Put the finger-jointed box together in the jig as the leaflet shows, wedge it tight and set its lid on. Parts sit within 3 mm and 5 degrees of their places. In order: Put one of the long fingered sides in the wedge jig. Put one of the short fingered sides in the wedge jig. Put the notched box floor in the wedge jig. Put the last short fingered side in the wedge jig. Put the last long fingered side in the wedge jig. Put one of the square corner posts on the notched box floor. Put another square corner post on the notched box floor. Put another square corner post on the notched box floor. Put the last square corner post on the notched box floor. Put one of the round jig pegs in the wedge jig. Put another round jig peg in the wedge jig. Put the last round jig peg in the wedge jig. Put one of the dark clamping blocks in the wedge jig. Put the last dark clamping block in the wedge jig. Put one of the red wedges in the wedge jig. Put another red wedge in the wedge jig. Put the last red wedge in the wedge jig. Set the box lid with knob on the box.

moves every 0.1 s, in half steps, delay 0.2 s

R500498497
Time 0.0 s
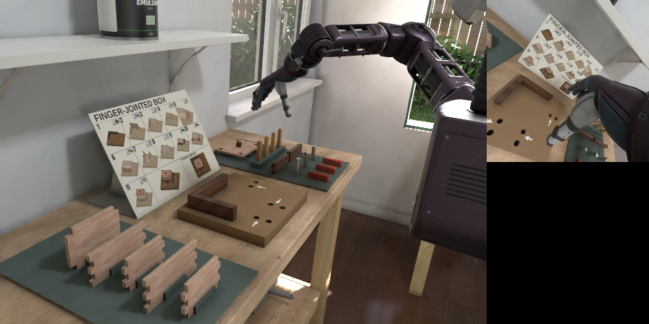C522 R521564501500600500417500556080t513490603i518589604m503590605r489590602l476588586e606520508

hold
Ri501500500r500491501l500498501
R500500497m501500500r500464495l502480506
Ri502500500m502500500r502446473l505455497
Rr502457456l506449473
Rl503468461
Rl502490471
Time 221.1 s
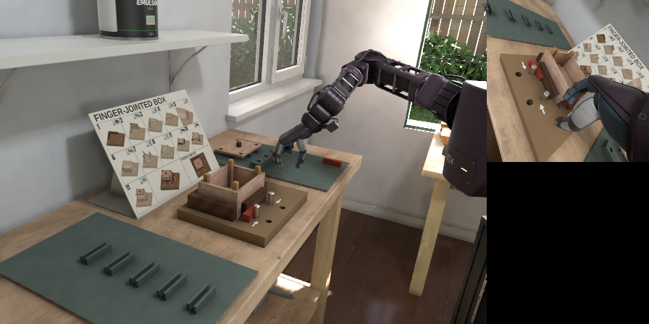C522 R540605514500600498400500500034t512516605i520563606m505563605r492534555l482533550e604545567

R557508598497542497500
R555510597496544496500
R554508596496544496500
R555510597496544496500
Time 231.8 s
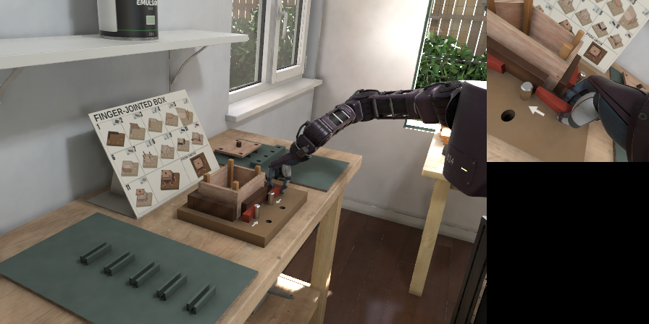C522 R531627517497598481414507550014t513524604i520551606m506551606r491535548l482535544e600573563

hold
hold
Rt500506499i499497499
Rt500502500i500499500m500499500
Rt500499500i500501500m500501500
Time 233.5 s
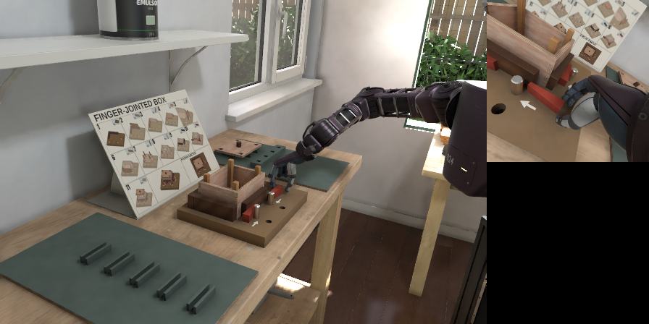C522 R536627522486596477413500549026t513520605i520559606m506558606r492534554l482534548e609570567

R506500477r500500501
R493500470
R484498466499500501500l501500501
R484500466
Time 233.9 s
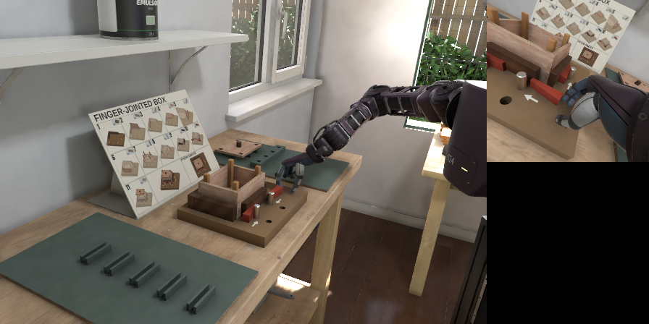C522 R538627519480594472412495547026t513520605i520559606m506558606r492534555l481534549e613570569

R483500469
R485498470l500499501
R489498477
R493500482
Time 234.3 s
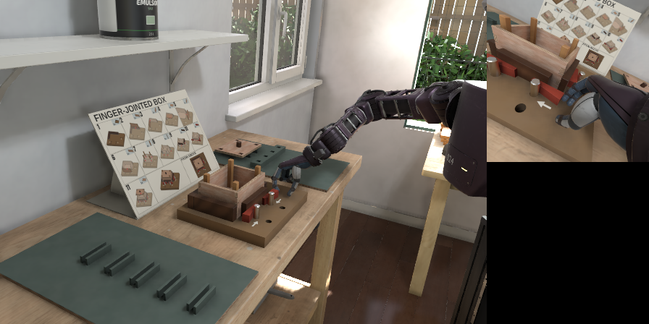C522 R535627513479594472412495547026t513520605i520559606m506558606r492534555l482534550e608573566

hold
hold
hold
R499498496
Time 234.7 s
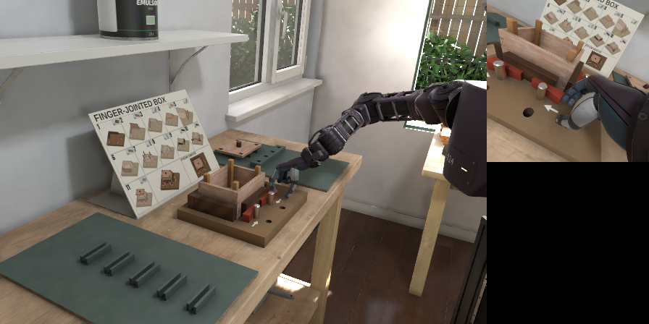C522 R533627511479594472412495547026t513520605i520559606m506558606r492534555l482533550e605575564

R499500493
hold
hold
hold
R513492510t500496500i500504500m500504500
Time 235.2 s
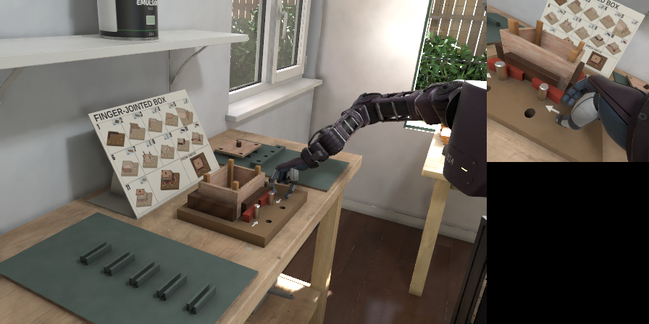C522 R533627510479594472412495547026t513520605i520559606m506558606r492534555l482533550e604576564

R524482524503498500500
R529458539507496499500
R528438548514492497500
R520420558521488496500
R513416568526482495500
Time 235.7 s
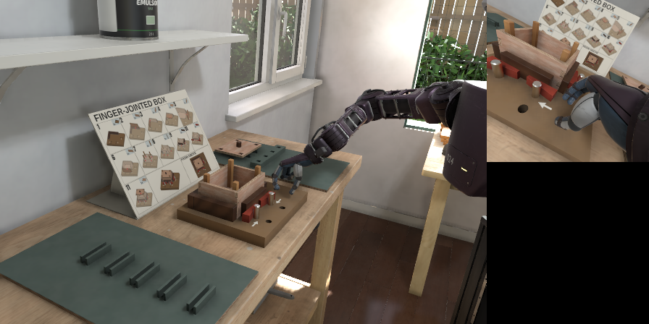C522 R537622516480595474411494546033t513516605i520563606m506562606r492534555l482533550e611569568

R502426582527478496500
R493440593525474498500
R486452600525474500500
R484458599524474499500
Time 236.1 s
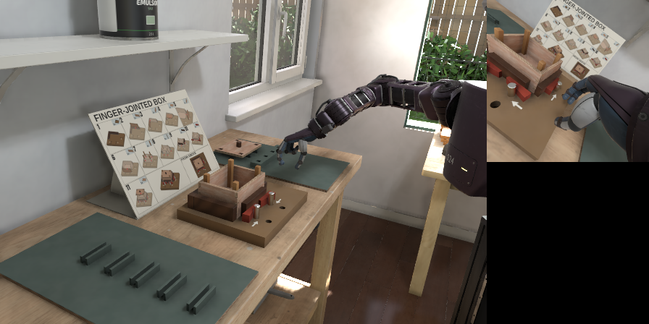C522 R539607530485598488406490533034t513516605i520563606m506562606r492534555l482533550e621559572

R486468578520478500500
R491476554514484500500
R495488527
hold
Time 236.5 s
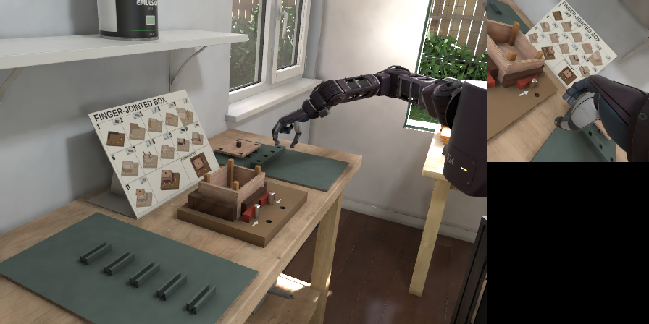C522 R537601547486599499402487517034t513516605i520563606m506562606r492534555l482533550e626555573

hold
hold
hold
hold
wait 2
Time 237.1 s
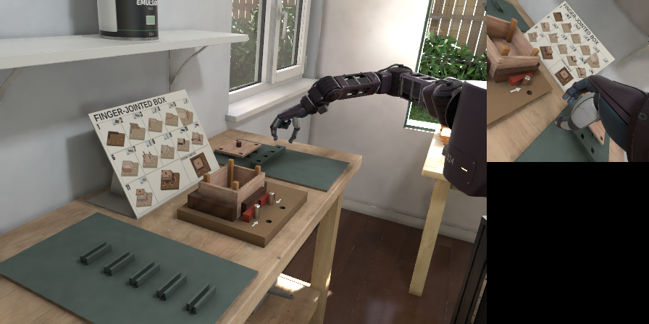C522 R536599551486599502402486513034t513516605i520563606m506562606r492534555l482533550e627554573

R500500497 B502498496
B508491484
B516481467
B524472450
B529465438
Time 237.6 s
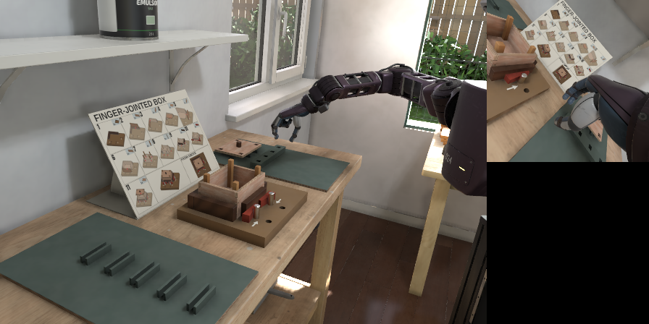C522 R538598558486599503403486518034t513516605i520563606m506562606r492534555l482533550e629554578

B532461432
B532460432
B529463436
B524470446
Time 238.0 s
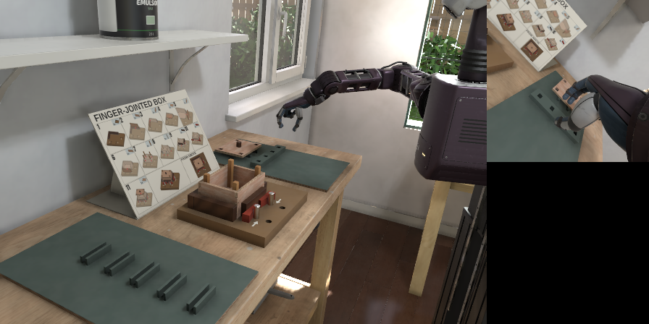C522 R546599595487599505408486536034t513516605i520563606m506562606r492534555l482533550e640554596

B519478460
B511488478
hold
hold
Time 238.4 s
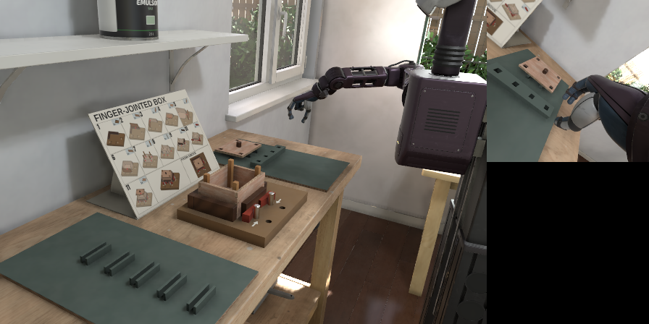C522 R556600618488599506413486547034t513516605i520563606m506562606r492534555l482533550e649554606

hold
hold
hold
hold
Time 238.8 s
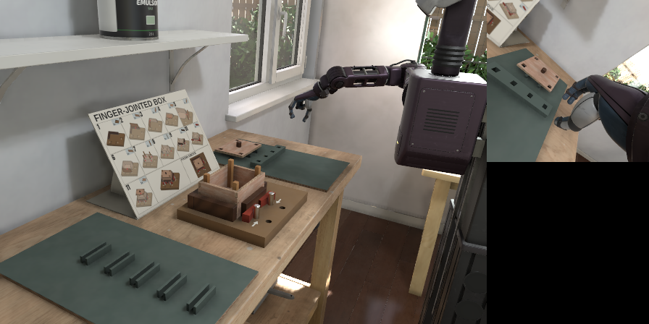C522 R556599616488599507413486547034t513516605i520563606m506562606r492534555l482533550e649554606

hold
hold
R485500496500498500500
R463502494
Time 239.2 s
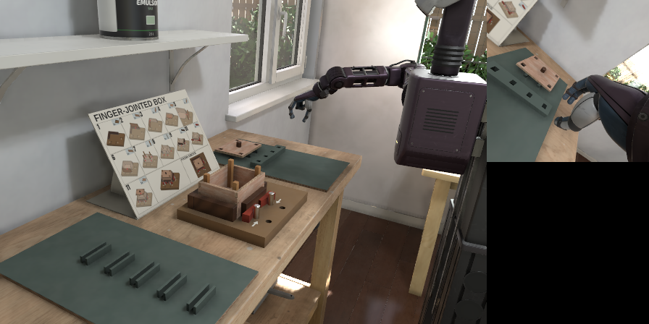C522 R556599617488599506413486547034t513516605i520563606m506562606r492534555l482533550e649554606

R429504490499494499500
R405504489500492497500
R391506486500490497500
R387504484501490499500
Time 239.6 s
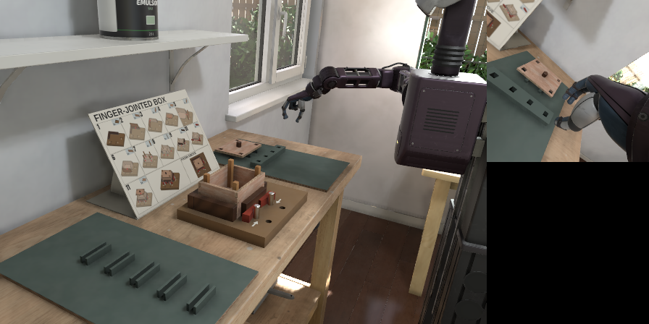C522 R547600616488599505411487544034t513516605i520563606m506562606r492534555l482533550e643557608

R387504484501490499500
R388508486500490497500
R391522494500490497500
R398538504500488497500e397516469
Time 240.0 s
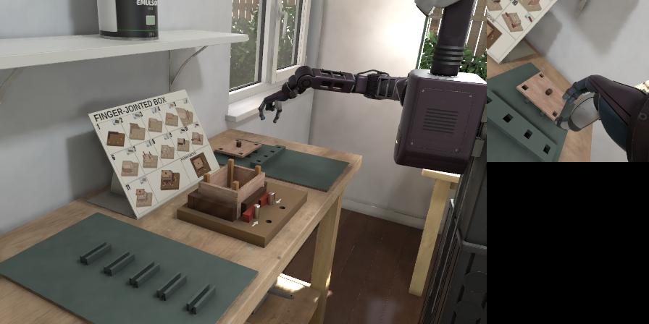C522 R523601613490599504408489537034t513516605i520563606m506562606r492534555l482533550e616566607

R412558519499488496500
R430568529499490496500
R453562526500492497500
R470546518501494499500
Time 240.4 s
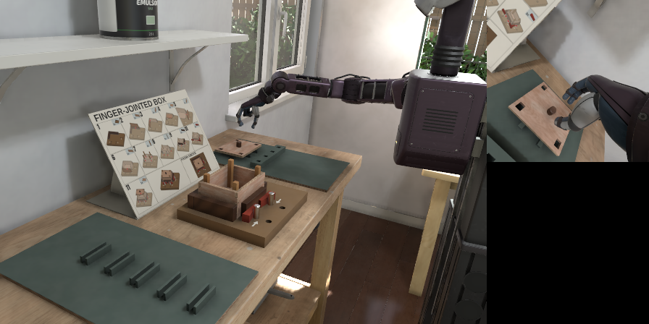C522 R507609615493600501405493531034t513516605i520563606m506562606r492534555l482533550e601569602

R487524510501498499500
hold
hold
hold
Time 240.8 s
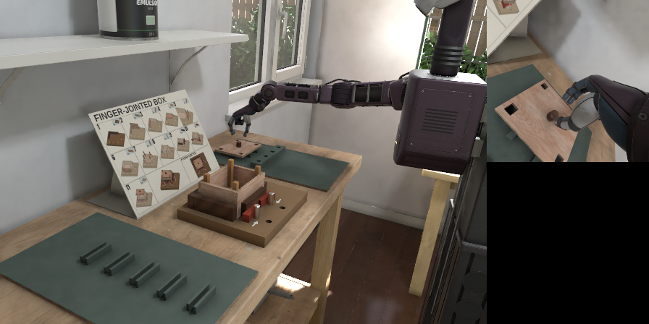C522 R501618618495600501404495528034t513516605i520563606m506562606r492534555l482533550e590572596

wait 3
R501496499
hold
R503496497
R503498497
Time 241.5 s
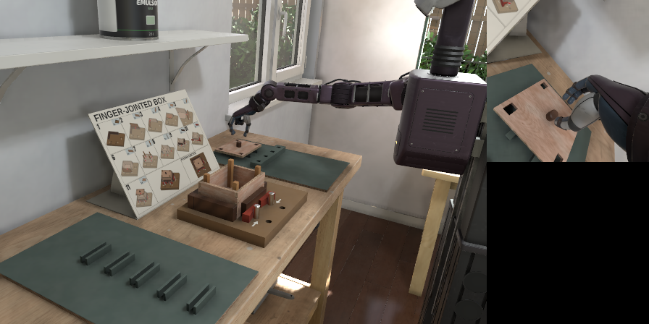C522 R501617619495600501404495528034t513516605i520563606m506562606r492534555l482533550e591572596

hold
hold
R501508496
R501520496
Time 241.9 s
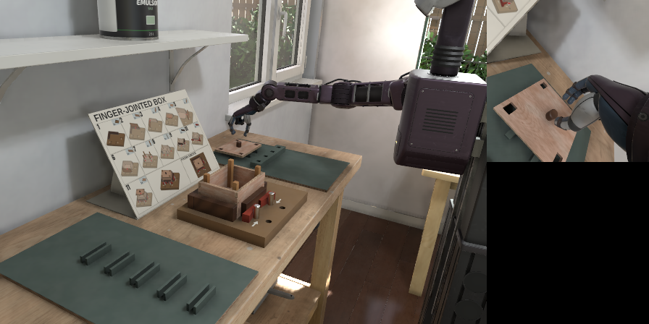C522 R501617619495600501404495528034t513516605i520563606m506562606r492534555l482533550e591572596

R503536497
R501544499
R501542499
R500530497
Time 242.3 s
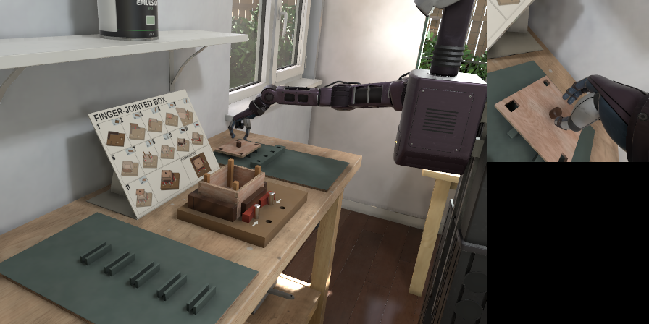C522 R502624619495600501404495528034t513516605i520563606m506562606r492534555l482533550e590575595

R501516496
hold
hold
hold
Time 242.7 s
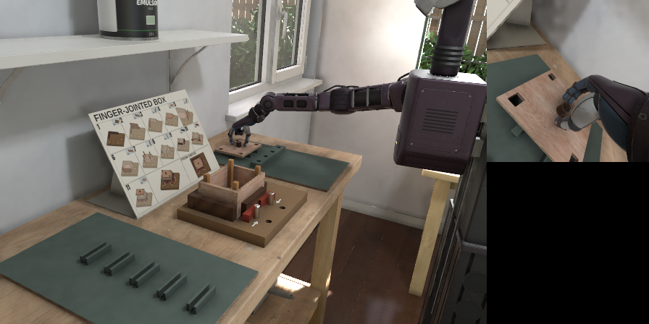C522 R501628619495600501404495528034t513516605i520563606m506562606r492534555l482533550e590577594

Rt500507500i500493500m500494500
hold
Rt500507500i500493500m500494500
Rt500506500i500493500m500494500
Ri500493500m500494500
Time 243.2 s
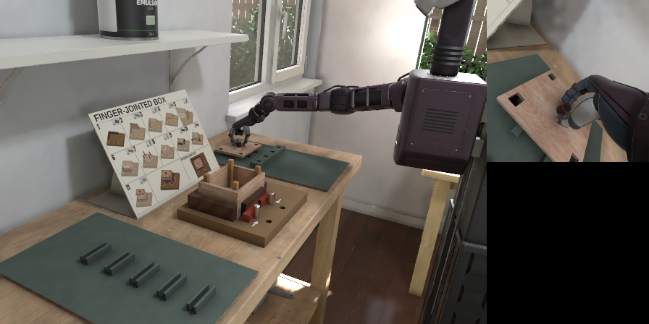C522 R501628619495600501404495528023t513521605i520557606m506557606r492534555l482533550e590577594

Rt500505499i500493499m500494499
Rt500503499i500497499m500498499
Rt500509497i499496498m499496498r500500499l500500499
Rt501514496i498494498m499494497r500500497l501500498
Rt502517495i498492498m499493497
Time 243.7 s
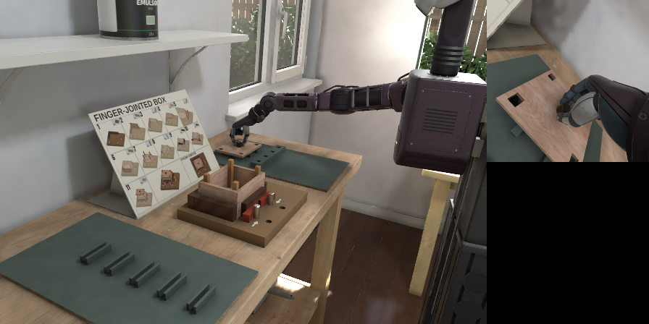C522 R501628619495600501404495528014t513525605i521551606m506552606r492534555l482533550e590577594

R501486499t502516495l501500498
R501468499i499492497m500492497r500500498l501500498
R501440499r500500498
R501410496r500500498l500500498
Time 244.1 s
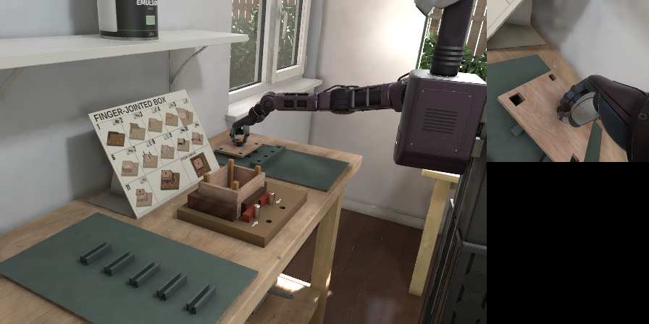C522 R501626619495600501404495528012t513526604i520551606m505552605r492534552l483533548e590576594

R503388492
R510380487r500500498l500500498e514448520
R522392471e527452524
R540416447e548468529
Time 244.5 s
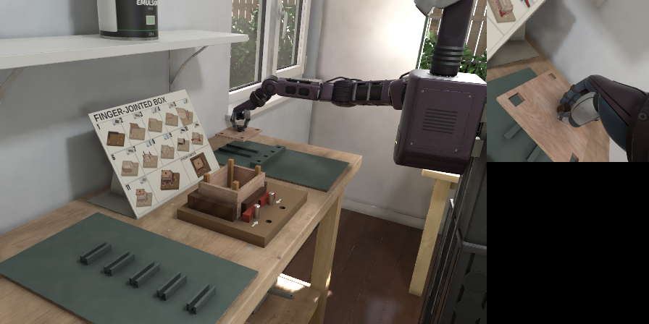C522 R502607618495600502404495528012t513526604i521551605m505552606r492534550l482533546e592568598

R556446423r500501498l500501499e560482531
R568468409
R568482398
R560490389
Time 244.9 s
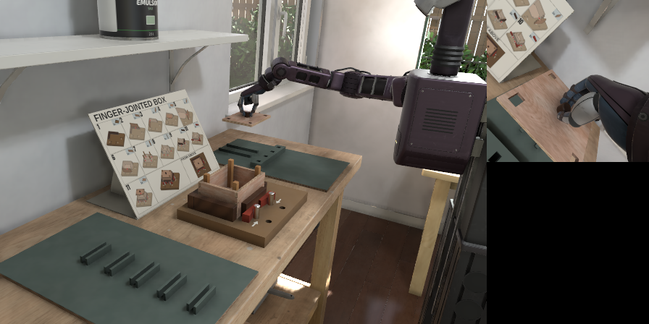C522 R511594606494600502404494528012t513526604i521551605m505552606r492534548l482534544e602563603

R538492385r500501499l500501499e510492504
R517494380e483478497
R498496377499498499500e458466488
R481498377e438456479
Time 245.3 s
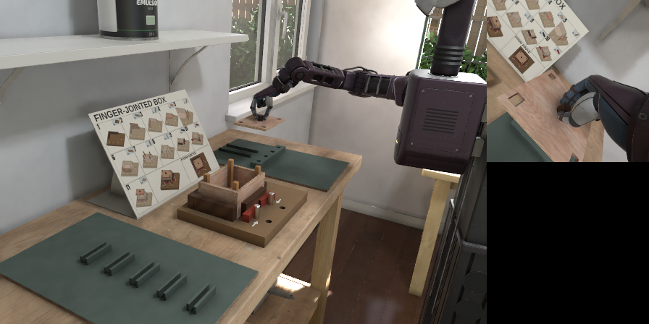C522 R520593585494600502404494528012t513526604i521551605m505552606r492535547l482535543e605562604

R472500377e421452468
R468500381
R469498379
R469498382
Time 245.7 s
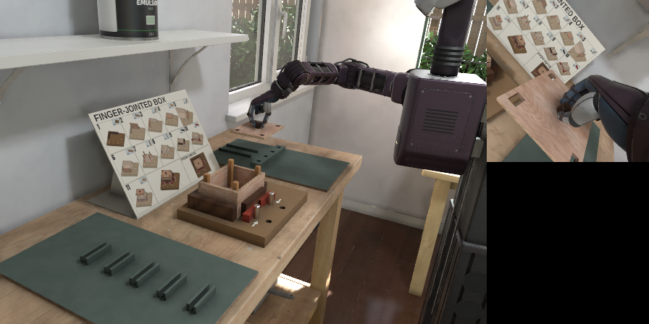C522 R515593561495600502404495528012t513526604i521551605m505552606r492535547l482535543e591554599

R471498381
R469498379
R471498381e432348401
R471498384e439342389
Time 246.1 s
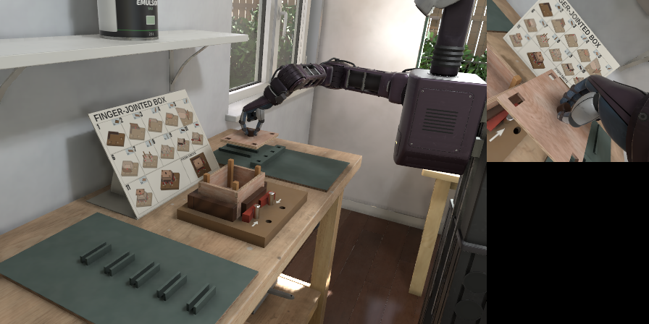C522 R508593539495600501404495528012t513526604i521551605m505552606r492535547l482535543e575553586

R469492388e447374376
R471496381e449454385
R472500391e456490400
R476510403
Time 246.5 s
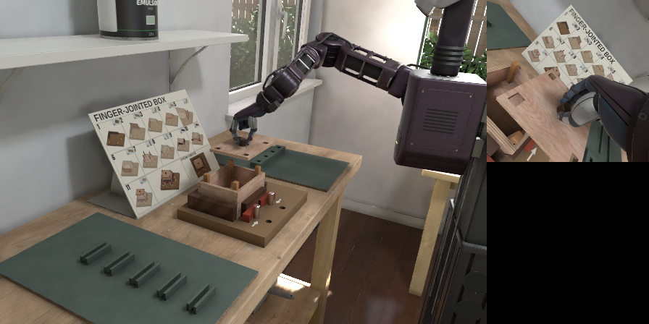C522 R503593519495600502404495528012t513526604i521551605m505552606r492535547l482535543e566532569

R483522428
R491532459
R499530484
hold
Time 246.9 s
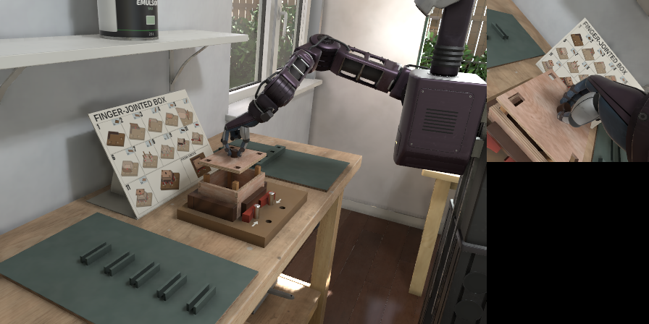C522 R498597501495600502404495528012t513526604i521551605m505552606r492535547l482535543e557534551

R503504500
hold
hold
R501500499
R503504497501502499500
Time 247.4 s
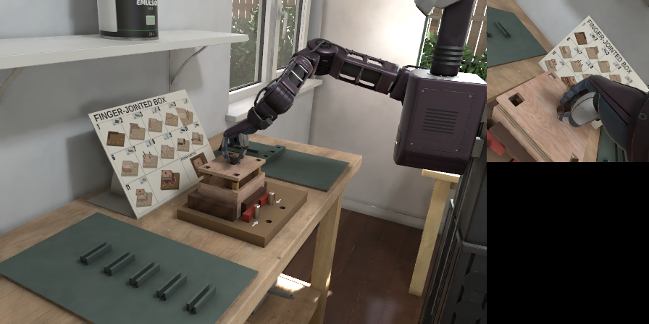C522 R498599501495600501404495528012t513526604i521551605m505552606r492535547l482535543e557536550

R503508497
R503512497
R501512499
R501512499
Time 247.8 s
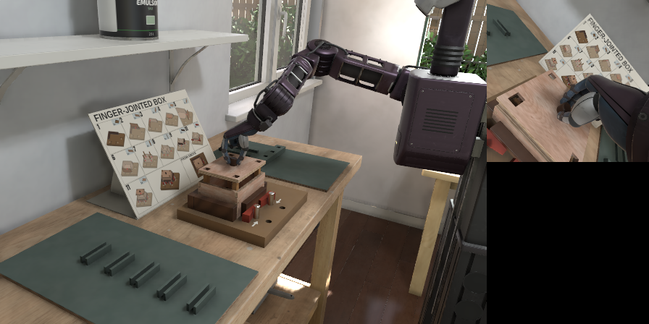C522 R498600501496600502404495528012t513526604i521551605m505552606r492535547l482535543e557536550

R501510499
R503510497
R503510497
R501512499
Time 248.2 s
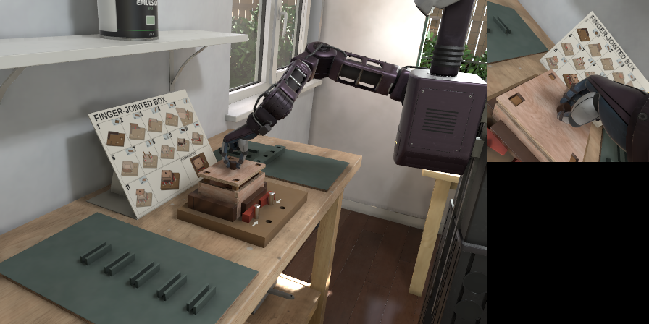C522 R498603501496600502404495528012t513526604i521551605m505552606r492535547l482535543e556538549

R501512499
R501512499
R503508497
R501504499
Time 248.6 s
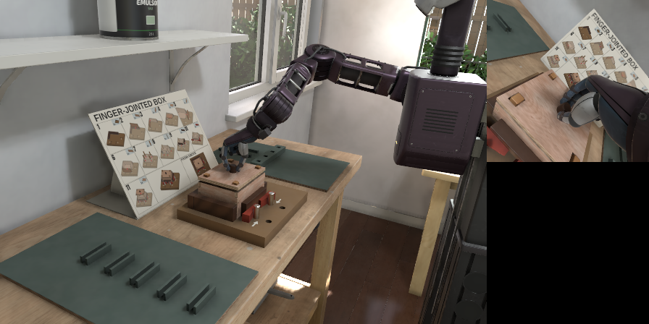C522 R498606501496600502404495528012t513526604i521551605m505552606r492535547l482535543e556540549

hold
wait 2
Rt501509497i499495498m500496498
Rt500501500i500499500m500499500
Rt500498500i500502500m500502500
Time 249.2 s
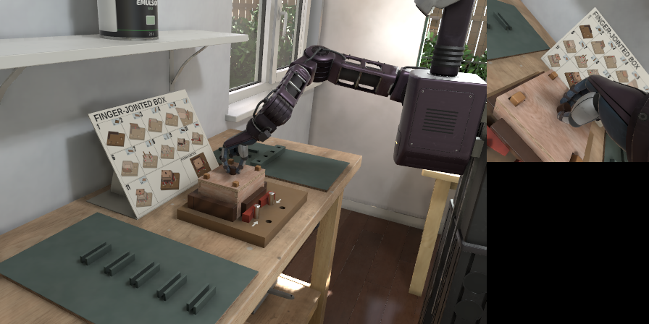C522 R498607501496600502404495528012t513526604i521551605m505552606r492535547l482535543e556540549

Rt500496500i500504500m500504500
Rt500492500i500510500m500510500r500500501l500500501
Rt500491500i500511500m500510500r500500503
Rt500494500i499508500m500506500r500499503l500498504
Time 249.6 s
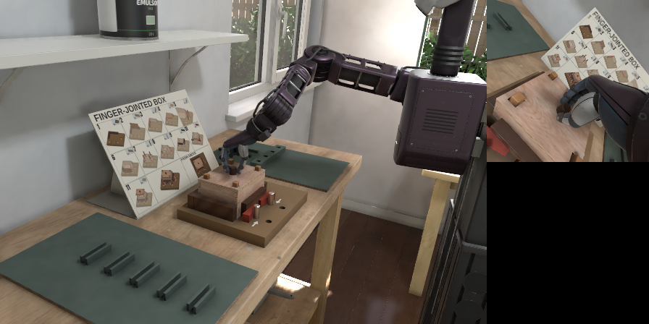C522 R498606501496600502404495528019t513522605i521554605m505555606r492535547l482535543e556540549

Rt500498500i499503500r500499506l500499503
Rl501498503
Rl501499502
R503492497r500500502l501499502e501488496
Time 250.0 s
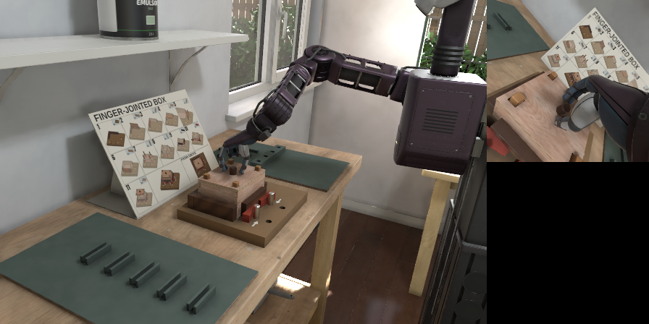C522 R498606501496600502404495528034t512516605i520563606m505563606r492534552l482533546e556540549

R503474497
R507450499l500500501
R516424499501500501500l500500501
R538414499501496504500e524432516
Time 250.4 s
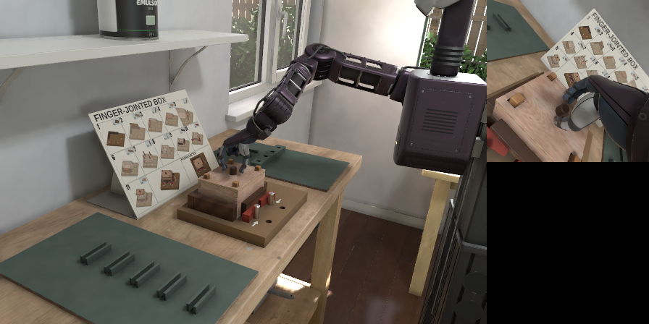C522 R498603501496600502404495528034t512516605i520563606m505563606r492534555l482532549e556537549

R569426497501492507500e535414519
R599444496501490507500l500501501e542408518
R613458496503488509500e546412513
R615462497501488510500e551416506
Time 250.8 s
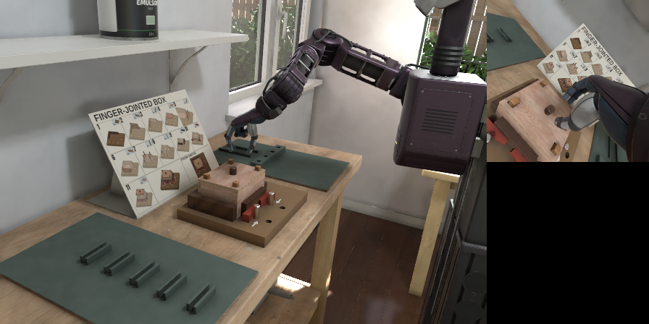C522 R505590501493600502404492526034t513516605i520563606m505563606r492534555l482532549e560526552

R616466496503488509500e554418498
R605470496501488507500e552428494
R581476497501492504500e545440487
R551486498500494503500e534458484
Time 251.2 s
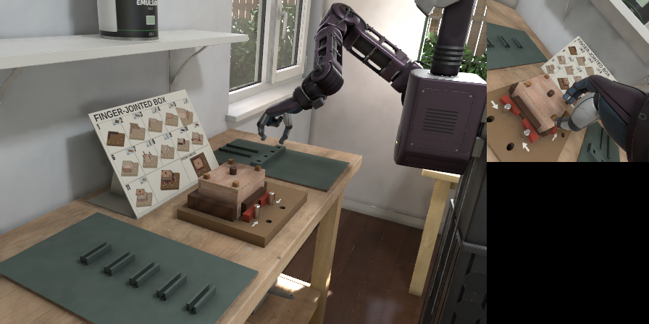C522 R526582501485599502403485518034t513516605i520563606m505563606r492534555l482533550e570510554

R523494497
hold
R500502497501500499500
hold
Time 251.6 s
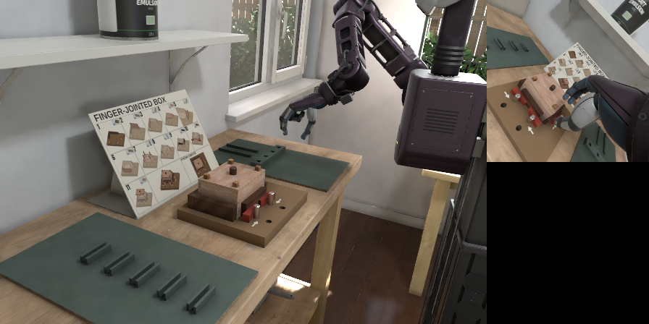C522 R538579500482598502403482514034t513516605i520563606m505563606r492534555l482533550e577501551

R501500499
hold
hold
hold
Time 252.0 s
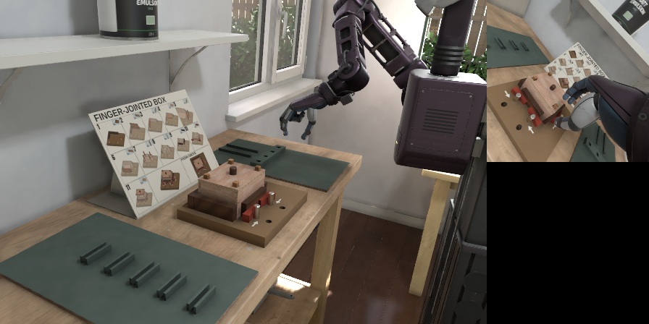C522 R538579500483598503403482514034t513516605i520563606m505563606r492534555l482533550e577501551

hold
hold
hold
hold
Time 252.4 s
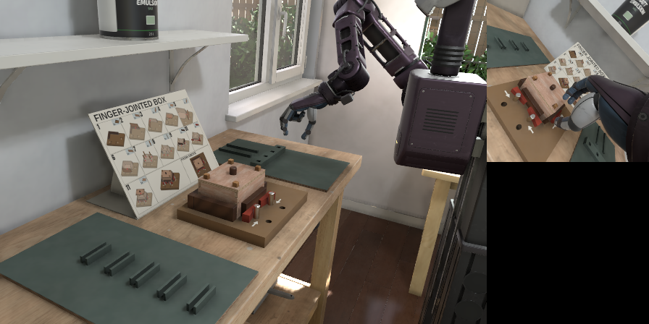C522 R538579501483598503403482514034t513516605i520563606m505563606r492534555l482533550e577501551

hold
hold
hold
hold
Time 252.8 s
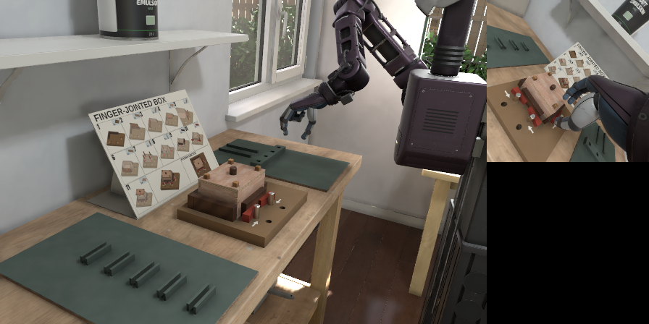C522 R538579501483598503403482514034t513516605i520563606m505563606r492534555l482533550e577501551

done
